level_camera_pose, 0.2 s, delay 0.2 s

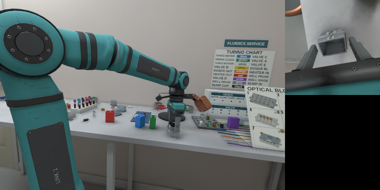R 168 257 665, 0 100 0, -13 0 99, 76. Base. Camera 312, 1 17 99, 100 -5 0
R542564416500600500487500599076 B500500500

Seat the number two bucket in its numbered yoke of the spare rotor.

R542564416500600500487500599050
